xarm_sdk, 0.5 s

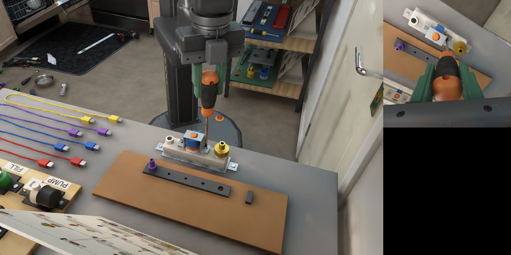R 629 -184 209, 1 0 -100, 7 100 0, 31. Camera 1055 -367 527, -70 24 -67, 33 94 0
arm.set_servo_cartesian([629.0, -184.4, 208.7, 180.0, 0.5, 175.8])
arm.set_gripper_position(243)

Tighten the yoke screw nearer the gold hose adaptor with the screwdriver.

arm.set_servo_cartesian([628.9, -183.7, 204.9, 180.1, 0.5, 111.4])
arm.set_gripper_position(169)
